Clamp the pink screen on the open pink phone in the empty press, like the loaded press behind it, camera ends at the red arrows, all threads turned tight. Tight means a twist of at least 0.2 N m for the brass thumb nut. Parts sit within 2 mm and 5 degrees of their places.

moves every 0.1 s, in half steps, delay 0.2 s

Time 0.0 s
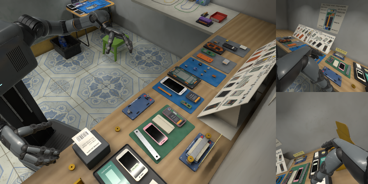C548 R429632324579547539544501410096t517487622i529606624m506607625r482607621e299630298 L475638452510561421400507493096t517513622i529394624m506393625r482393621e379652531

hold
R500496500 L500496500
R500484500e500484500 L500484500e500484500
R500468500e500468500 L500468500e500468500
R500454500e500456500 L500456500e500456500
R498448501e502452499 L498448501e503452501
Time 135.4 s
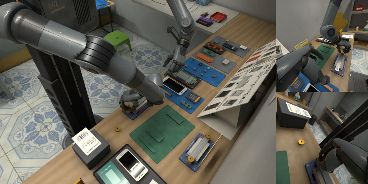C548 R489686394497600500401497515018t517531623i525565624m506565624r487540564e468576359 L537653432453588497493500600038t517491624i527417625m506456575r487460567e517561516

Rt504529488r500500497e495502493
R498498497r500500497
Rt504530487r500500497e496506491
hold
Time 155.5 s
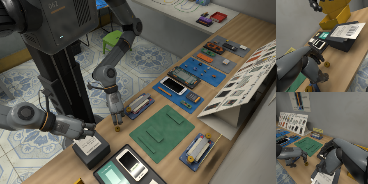C548 R450649347528582550587500451034t517521623i526572624m506572625r487540567e340564333 L472684378502600497460504591042t517482623i526424625m506424624r487460567e492624486

hold
hold
L507508488
L511518473
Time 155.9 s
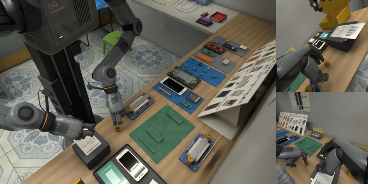C548 R449649347528582550587500451034t517521623i526572624m506572625r487540567e340563332 L471683378502600497460504591042t517482623i526424625m506424624r487460567e492624486

L511526463
L511530463
L508528476e499502474
L503524491
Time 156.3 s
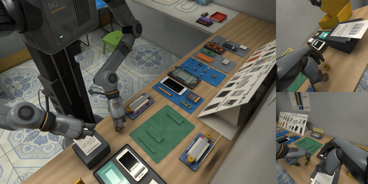C548 R449649347528582550587500451034t517521623i526572624m506572625r487540567e340563332 L474688372502600497460504591042t517482623i526424625m506424624r487460567e492625482

L500520500
L499520503
L501520502
L500518500
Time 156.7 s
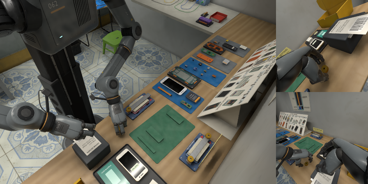C548 R450649347528582550587500451034t517521623i526572624m506572625r487540567e340563332 L474693370502600497460504591042t517482623i526424625m506424624r487460567e491626478

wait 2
L501506502
hold
Lt501497501i500503500m500502500
L499502503t500492500i499508500m500508500
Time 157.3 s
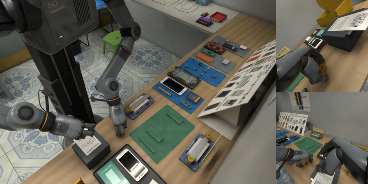C548 R449649347528582550587500451034t517521623i526572624m506572625r487540567e340563332 L474695370501600497460504591043t516483623i526424625m506424624r487460567e490626478

L499500506t500488500i499512500m500512500
Lt501488500i499512500m500512500
Lt501489500i499506500m500505500
Lt500502500i500501500m500502500
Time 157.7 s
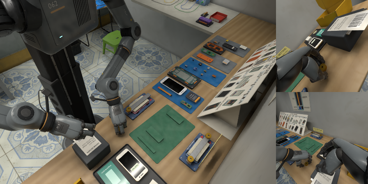C548 R449649347528582550587500451034t517521623i526572624m506572625r487540567e340564332 L474695371501600497460503591025t516475623i525433625m506433625r487460567e490626478

Lt501491497i500505498m500504498r500500499
Lt502481493i499511496m500509496r500500497
Lt503472490i499515495m500513494
Lt503474491r500500497
Lt503474491i499515495m500513495r500500497
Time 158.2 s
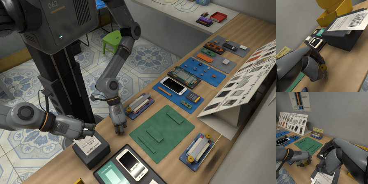C548 R449649347528582550587500451034t517521623i526572624m506572625r487540567e340563332 L474695371502600497460504591019t516472623i525437624m506437624r487460566e490626478

Lr500500497
Lt504474490r500500497
hold
Lr500499497
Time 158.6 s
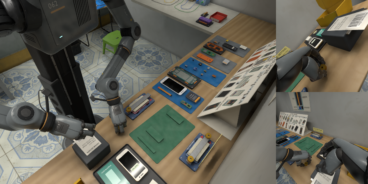C548 R449649347528582550587500451034t517521623i526572624m506572625r487540567e340563332 L474695371502600497460504591017t516471623i525437624m506437624r487460562e490626478

hold
hold
L500482500m500513494r500499498
L500464500
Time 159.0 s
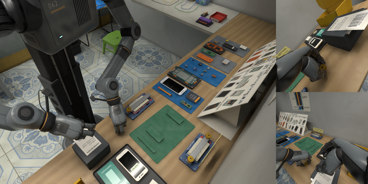C548 R449649347528582550587500451034t517521623i526572624m506572625r487540567e340563332 L474695371502600497460504591017t516471623i525437625m506437624r487459558e490626478

L504450502500496500500e516492506
L511444512500492500500
L529444536500480500500
L545454559500466500500
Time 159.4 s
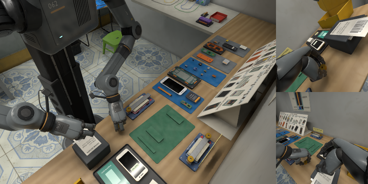C548 R449649347528582550587500451034t517521623i526572624m506572625r487540567e340563332 L475687371502600496458504591017t516471623i525437625m506437624r487458556e493625481

L558466574500454500500e488490564
L565474581502450499500e485488563
L569480584502448499500e482488563
L567486585502448499500e479488558
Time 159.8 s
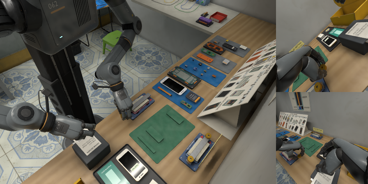C548 R449649347528582550587500451034t517521623i526572624m506572625r487540567e340563332 L483679382502600496439504579017t516471623i525437625m506437624r486458556e491624490

L567494585502448499500e478486553
L569498584502448499500e478486549
L570502585502448499500e479486543
L567504585500448500500e479486541
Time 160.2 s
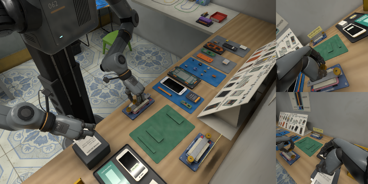C548 R449649347528582550587500451034t517521623i526572624m506572625r487540567e340563332 L498675400503600498414503551017t516471623i525437625m506437624r486458556e487620503

L557512573500454500500e481490530
L547518558502464499500e485494517
L527526532502480499500e490500507
L511528512502492499500e494504499
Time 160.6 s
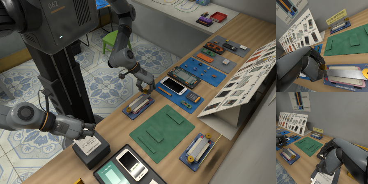C548 R449649347528582550587500451034t517521623i526572624m506572625r487540567e340563332 L511676417503600499402503517017t516471623i525437625m506437624r487458556e483617512

L501520502
hold
hold
hold
